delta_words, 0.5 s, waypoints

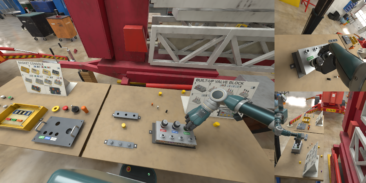R 324 551 207, -1 100 1, -84 0 -54, 34, tips 15 22 124, 23 71 125, 7 71 125, -10 40 66, -21 39 59. Base. Camera 697, 0 76 66, 100 0 0

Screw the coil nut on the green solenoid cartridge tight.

R right 0 ccw 7 close 9t500504500i500497500m500494500r500500500l500500500 B500500500
